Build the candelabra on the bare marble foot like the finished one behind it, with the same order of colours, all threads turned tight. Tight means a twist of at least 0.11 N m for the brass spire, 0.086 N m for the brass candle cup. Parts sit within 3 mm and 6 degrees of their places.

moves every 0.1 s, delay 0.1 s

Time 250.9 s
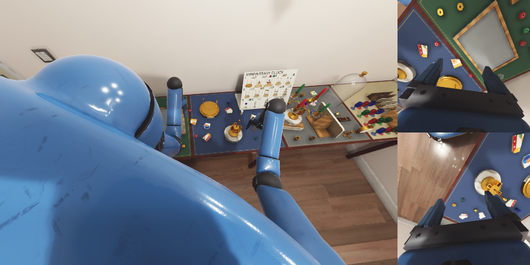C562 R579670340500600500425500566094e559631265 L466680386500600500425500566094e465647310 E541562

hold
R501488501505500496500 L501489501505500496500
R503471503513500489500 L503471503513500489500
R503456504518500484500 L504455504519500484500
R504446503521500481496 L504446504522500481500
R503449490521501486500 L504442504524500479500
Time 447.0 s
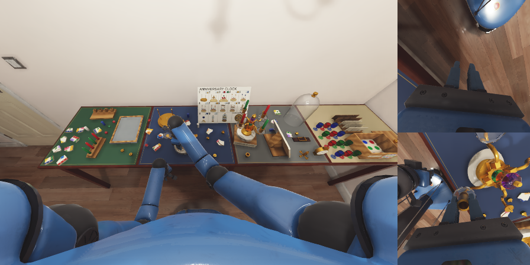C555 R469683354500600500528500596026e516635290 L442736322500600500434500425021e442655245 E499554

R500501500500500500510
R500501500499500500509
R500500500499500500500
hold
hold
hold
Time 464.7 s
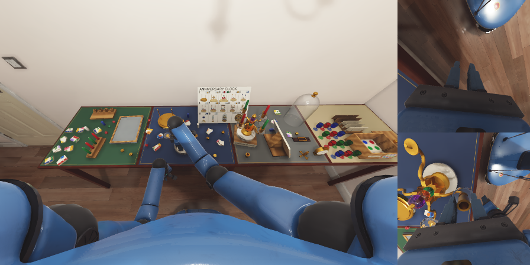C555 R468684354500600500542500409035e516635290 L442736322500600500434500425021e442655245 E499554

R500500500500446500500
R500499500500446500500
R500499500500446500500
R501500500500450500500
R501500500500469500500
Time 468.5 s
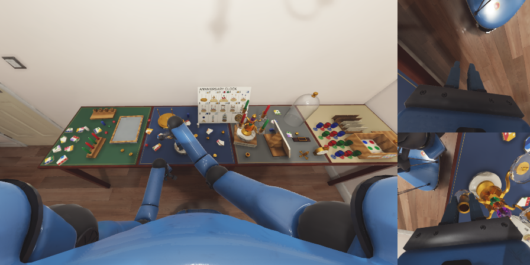C555 R468684354500600500475500597026e516635290 L442736322500600500434500425021e442655245 E499554

R502500500500554500500
R501500499500554500500
R500500499500550500500
R500499499499531500500
hold
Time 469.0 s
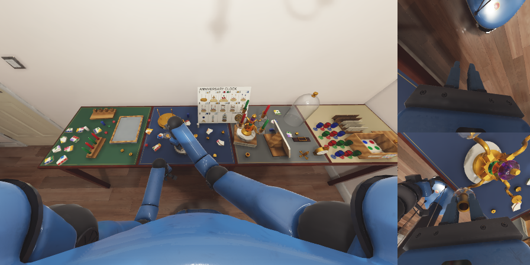C555 R468684354500600500558500581026e516635290 L442736322500600500434500425021e442655245 E499554

R500499500500502500500
hold
R500499500500501500510
R500499500500500500509
hold
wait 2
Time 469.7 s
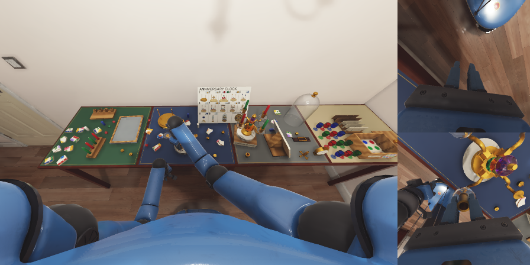C555 R468684354501600500559500581035e516634291 L442736322500600500434500425021e442654245 E499554

hold
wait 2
R500486499 L508483496499510501505
R503472498501500501500 L516465493499520502518
R514466497504499504500 L521453492500524502500
R529467494506497506500 L523446492500525502523
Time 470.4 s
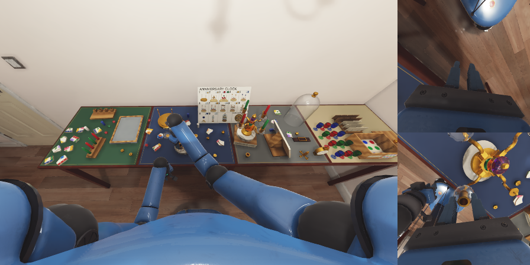C555 R470676353499600502559499581035e518636289 L447725320498600499421498439021e442654240 E499554

R544476491509495506500 L524442494500524500500
R555485490511495506500 L524443495499522498500
R560491487511496505500 L521450496499518498500
R560493486510496503500 L515461497499514498500
R559493484509497500500 L508478498499508499500
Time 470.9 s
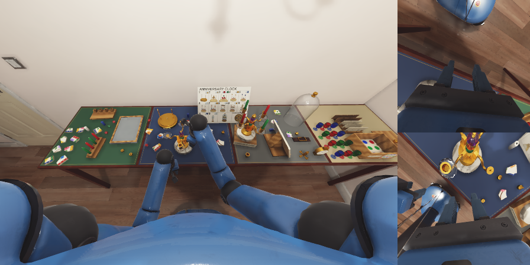C555 R496665348487597520553490584035e537649272 L458696317499600501403499475044e441654241 E499554

R559492483509499498500
R559492482508500497500
R560492481507501496500
R561492480506503495500
R559491481506504494500
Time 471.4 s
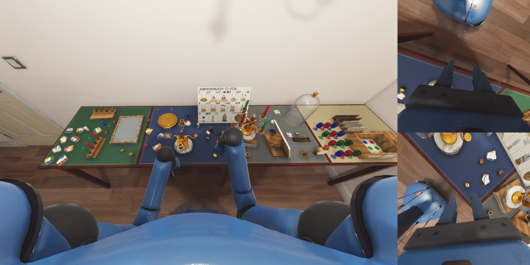C555 R529661338490593535552475582035e548654253 L460693316500600500402499479044e441654242 E499554

R551492483505504494500
R540494486504504495500
R522497492502503497500
R507500498
hold
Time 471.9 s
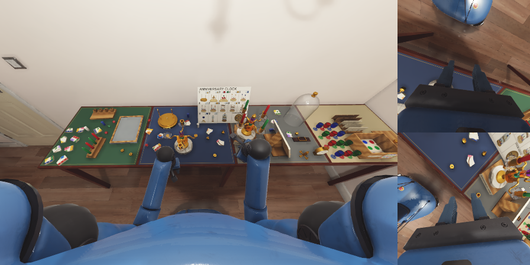C554 R550657331499591542555466576035e550655244 L460693317499600500402499479044e441654242 E499554

R500500500500500499500
hold
hold
R500500500 B503495500
B507487500
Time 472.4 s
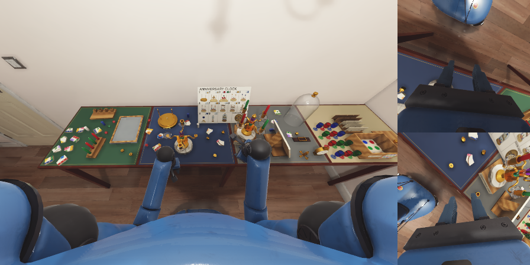C555 R550657331500591542554465576035e550655245 L460693317499600500402499479044e442654242 E499554

B512476500
L504500502500500500500 B517467500
B521459500
B524453500
B527448500
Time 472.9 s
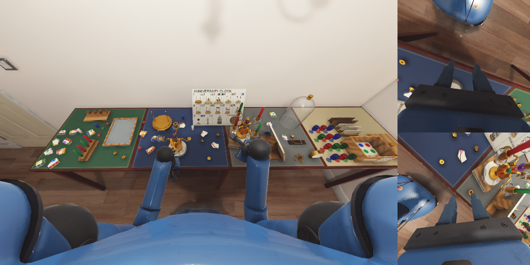C555 R550657331500591542554465576035e553655246 L460693316500600500402500479044e444654243 E499554

B528445500
B529444500
B529444500
B529445500
B527447500
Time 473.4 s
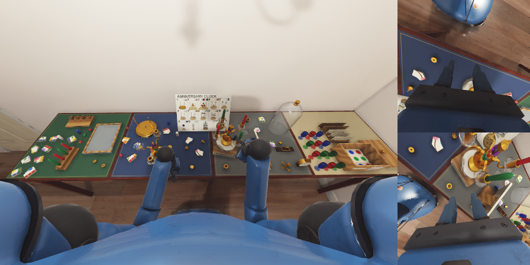C555 R550657331500591542554465576035e553655246 L460693316500600500402500479044e444654243 E499554

B524452500
B521458500
B518466500
B514474500
B508484500
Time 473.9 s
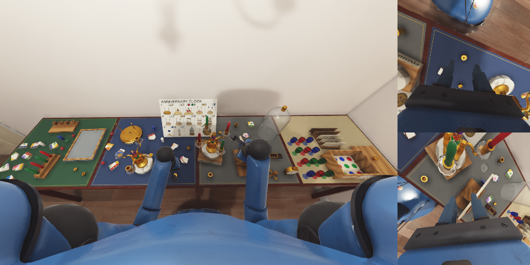C555 R549658331499591542555465576035e550654244 L459693316500600500402500479044e441654242 E499554

B503493500
hold
hold
hold
hold
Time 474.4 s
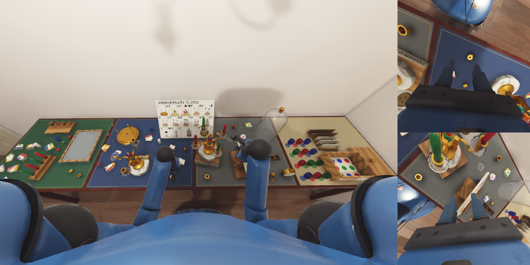C554 R550657331500591542554465576035e550655245 L460693317500600500402500479044e442654242 E499554

hold
hold
hold
hold
hold
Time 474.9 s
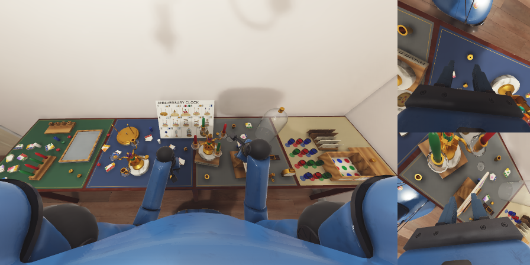C555 R550658331500591542554465576035e549654244 L460693316500600500402500479044e441654241 E499554

L501506517499501499500
L504513537499503498500
L505518549498504497500
L506520556498505497500
L506519558499506497500
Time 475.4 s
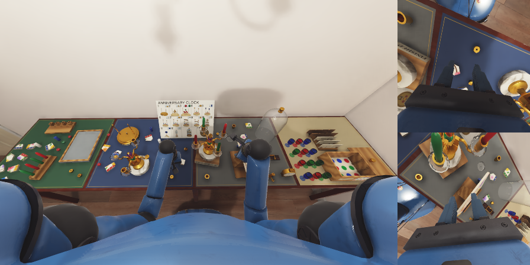C555 R550657331500591542554465576035e550655244 L461699333503600497401503484044e445653261 E499554

L507519558500507497500
L511519557501510498500
L514518554502514501500
L518515544504518504500
L519512531505519505500
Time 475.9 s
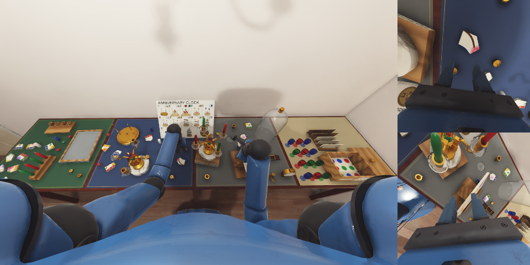C555 R550657331500591542554465576035e550655244 L468710364504600496400504504044e451642290 E499554

L513507515504512503500
L505501504502504501500
hold
hold
L500507501
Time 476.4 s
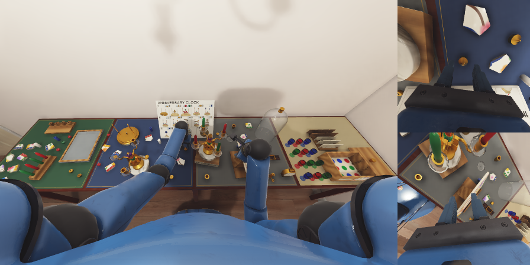C554 R550657331500591542554465576035e550655244 L472712370500600500402500519044e454639294 E499554

L501513502
L501516501
L501517500
L500516499
L500513500
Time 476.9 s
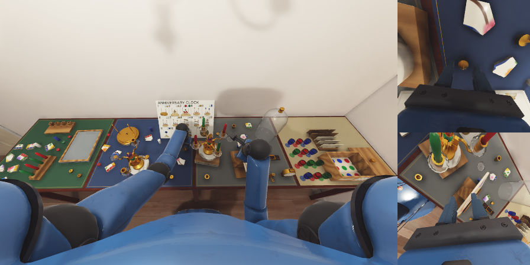C555 R550657331500591542554465576035e550655244 L472720371500600500402500519044e454637297 E499554

L500510500
L500506500
L500503500
hold
hold
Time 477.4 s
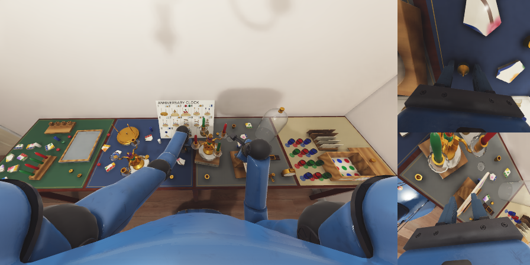C555 R550657331500591542554465576035e550655244 L472724371500600500402500519044e455636299 E499554

L500499499500500500477
hold
hold
hold
hold
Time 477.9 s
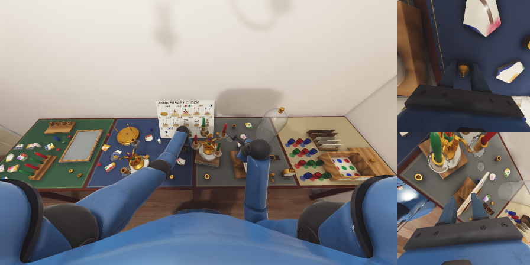C555 R550657331500591542554465576035e550655244 L472724371500600500402500519026e455636298 E499554

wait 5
L501500501
hold
hold
hold
R520501498498507500504 L500483500
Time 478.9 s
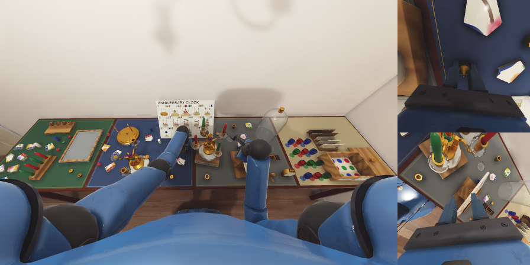C555 R550657331500591542554465576035e550655244 L473724371500600500402500519025e455635299 E499554

R541502496497514500521 L499466499
R554503492498518500500 L497457499501498499500
R562504487498520500534 L494452500502495499500
R564504483498522500500 L488447501504487498500
R563503480498523500506 L481444502506478497500
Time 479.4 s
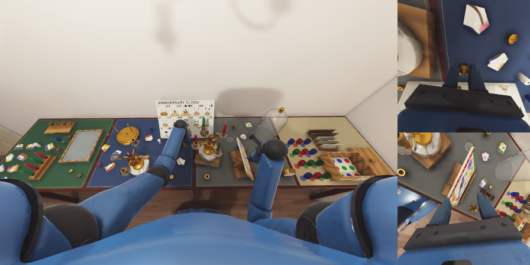C555 R576659326510593536575469558073e550655246 L471703371502600503401501513025e452642290 E499554

R563503478499522499500 L477443501508473496500
R561503478500521499500 L476443501509470495500
R552502480500518499500 L476444500510469494500
R541502483500514499500 L476443499512468493500
R524501490500508499500 L475443498513468492500
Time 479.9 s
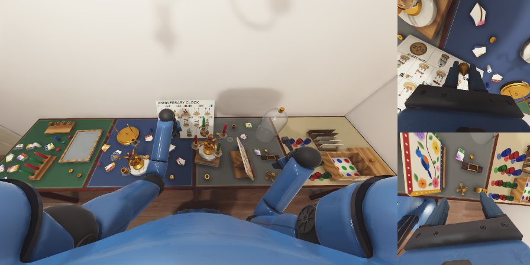C555 R607661315522593529591469527074e553654249 L458672371505597523409514461025e446645284 E499554

L475443498514469491500
L475443497514470490500
L475443497514471489500
L479451497513476490500
L485462497511481492500
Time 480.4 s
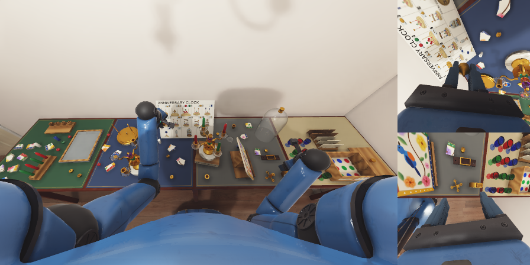C555 R611661313524593528592469523074e554654249 L445640370502587550448544426025e443646284 E499554

L492479499507489495500
hold
hold
hold
hold
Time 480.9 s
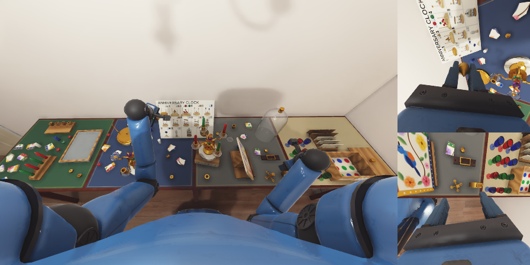C555 R611661313524593528592469523074e554654249 L442633369500582557462553424025e442645284 E499554

hold
B500499503
B499498512
B498496525
B497494539
